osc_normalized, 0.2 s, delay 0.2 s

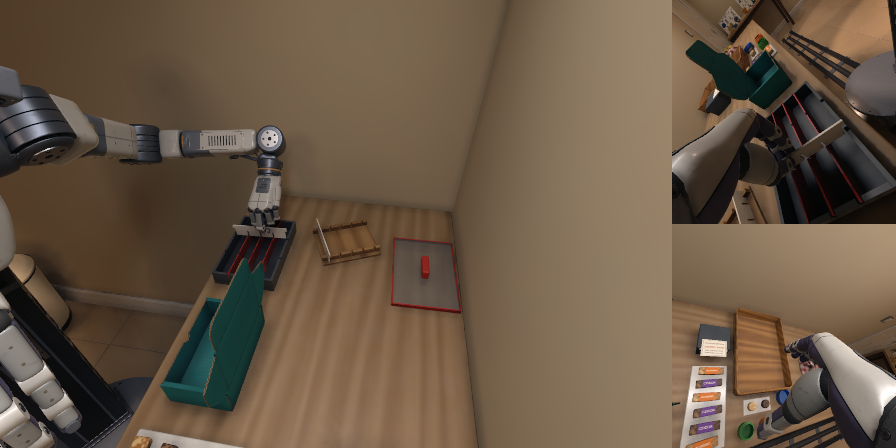R 513 90 456, 0 0 -100, 100 0 0, 96, tips 15 -12 123, 21 106 124, 4 106 125, -13 107 122, -28 104 102. L 156 566 75, 10 -2 -99, -49 87 -7, 0, tips 15 -39 124, 23 -53 125, 6 -52 125, -10 -43 56, -22 -42 51. Base. Camera 778 139 721, -50 57 -65, 75 66 0

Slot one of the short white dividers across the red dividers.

[0.000, 0.000, 0.000, 0.000, 0.000, 0.000, -1.00, 0.000, 0.000, 0.000, 0.000, 0.000, 0.000, 0.000, 0.000, 0.000, 0.000, 0.000, 0.000, 0.000, 0.000, 0.000, -0.004, -0.003, -0.028, -0.023, 0.026, -0.001, 1.00, 0.000, 0.000, 0.000, 0.000, 0.000, 0.000, 0.000, 0.000, 0.000, 0.000, 0.000, 0.000, 0.000, 0.000, 0.000, 0.000, 0.000, 0.000]
